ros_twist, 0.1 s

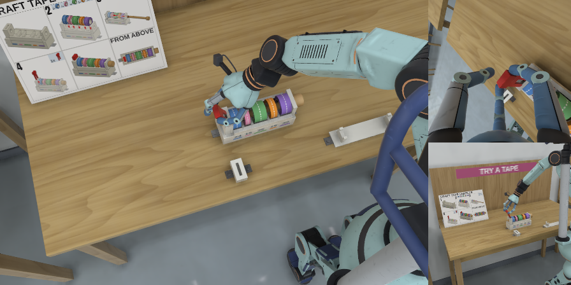R 409 374 174, 2 59 -81, 6 -81 -59, 33, tips 0 -19 147, 24 14 148, -23 13 147. Base. Camera -21 514 1189, 32 -11 -94, -29 -96 1

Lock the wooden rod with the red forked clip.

twist: {linear: {x: 0.003, y: -0.024, z: 0.005}, angular: {x: 0.64, y: 0.02, z: 0.00}}
gripper: {position: 0.018}
thumb: {thumb_x: 0.000, thumb_y: 0.000, thumb_z: 0.000}
index: {index_x: 0.000, index_y: 0.000, index_z: 0.000}
middle: {middle_x: 0.000, middle_y: 0.000, middle_z: 0.000}
cmd_vel: {linear: {x: 0.000, y: 0.000}, angular: {z: 0.00}}
